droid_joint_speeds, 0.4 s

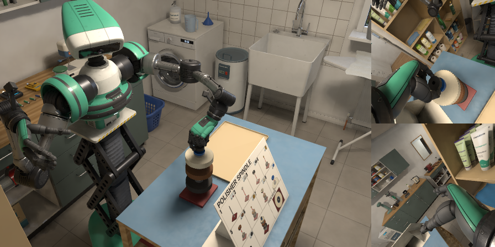R joints 12 45 62 133 63 -97 82, 342 -460 518, 81 49 -32, 51 -86 -3, 96, tips 15 -12 123, 21 106 124, 4 106 125, -13 107 122, -28 104 102. L joints 89 15 -79 55 118 -87 -75, 518 -1 271, 1 0 -100, 43 90 0, 23, tips 15 -21 124, 15 -72 125, 7 -45 63, -10 -42 56, -22 -42 51. Torso joints 385. Base. Camera 1018 -836 1076, -45 68 -58, 84 55 -2

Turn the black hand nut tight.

[0.00, 0.00, 0.00, 0.01, 0.00, 0.00, 0.01, 0.00, 0.000, 0.000, 0.000, 0.000, 0.000, 0.000, 0.000, 0.000, 0.000, 0.000, 0.000, 0.000, 0.000, 0.000, 0.000, -0.02, 0.21, -0.01, 0.34, -0.08, 0.31, 0.54, 0.76, 0.003, 0.028, 0.005, -0.005, -0.033, 0.006, 0.000, 0.000, 0.000, 0.000, 0.000, 0.000, 0.000, 0.000, 0.000, 0.000, 0.000, 0.000, 0.000]
